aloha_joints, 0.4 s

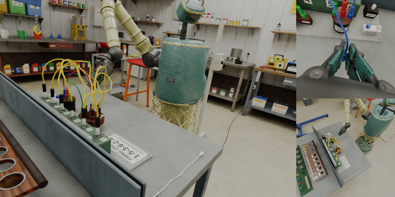R joints 157 34 12 135 -112 -49 117, 640 -336 128, 54 -30 -79, -48 -87 0, 10. Torso joints 533. Base. Camera 1484 376 467, -87 -36 -34, -42 90 11
[2.746, 0.599, 0.214, 2.356, -1.956, -0.852, 2.035, 0.09, 0.533, 0.000, 0.000, 0.000]

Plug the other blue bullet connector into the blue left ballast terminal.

[2.682, 0.654, 0.108, 2.417, -2.466, -1.212, 2.413, 0.00, 0.533, 0.000, 0.000, 0.000]
